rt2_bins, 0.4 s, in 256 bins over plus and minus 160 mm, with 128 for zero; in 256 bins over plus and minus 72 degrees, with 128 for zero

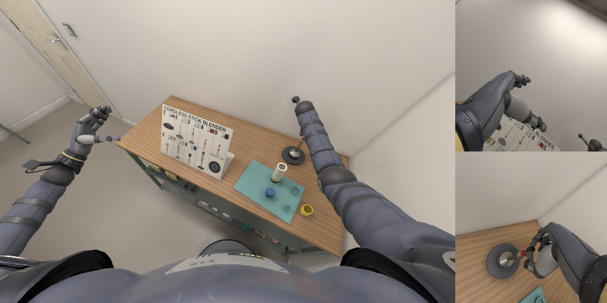R 650 -409 194, 0 0 -100, 18 -98 0, 4, tips 18 33 106, 18 58 108, 6 44 65, -10 42 57, -22 42 52. L 502 385 435, 43 -90 6, -80 -41 -43, 96, tips 15 12 123, 21 -106 124, 4 -106 125, -13 -107 122, -28 -104 102. Camera 123 0 809, 57 0 -82, -1 -100 0

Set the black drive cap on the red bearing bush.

0 128 128 127 128 128 128 255 128 128 128 128 128 128 128 128 128 128 128 128 128 128 128 128 128 128 128 128 128 0 128 128 128 128 128 128 128 128 128 128 128 128 128 128 128
